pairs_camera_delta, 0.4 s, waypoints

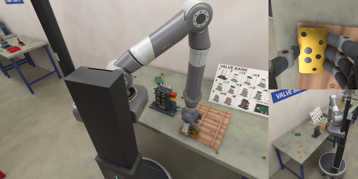R 343 247 1007, 13 80 59, 57 -55 62, 47, tips 0 -38 176, 30 32 178, 0 32 178, -30 32 178. Base. Camera 860, -12 -80 -59

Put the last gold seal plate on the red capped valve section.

position x=+0 y=+0 z=+0 grip=-7 thumb thumb_x=+0 thumb_y=+0 thumb_z=+0 index index_x=+0 index_y=-7 index_z=+0 middle middle_x=+0 middle_y=-7 middle_z=+0 ring ring_x=+0 ring_y=-8 ring_z=+0 | base forward=+0 left=+0 turn_left=+0.0
